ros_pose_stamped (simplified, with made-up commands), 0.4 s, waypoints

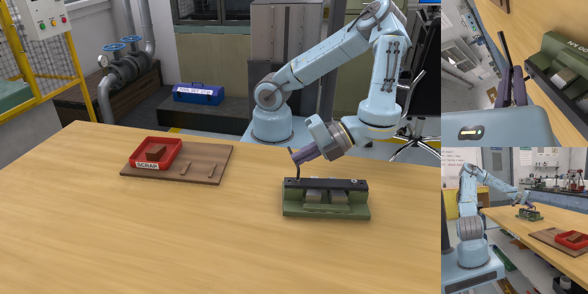R 502 155 102, 35 -81 -47, -19 43 -88, 5. Camera 1150 225 549, -78 -32 -53, -34 94 -7
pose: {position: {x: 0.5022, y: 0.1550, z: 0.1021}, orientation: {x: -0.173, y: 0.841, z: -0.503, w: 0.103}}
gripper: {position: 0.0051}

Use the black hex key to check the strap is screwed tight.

pose: {position: {x: 0.5016, y: 0.1451, z: 0.1187}, orientation: {x: -0.164, y: 0.854, z: -0.477, w: 0.132}}
gripper: {position: 0.0000}
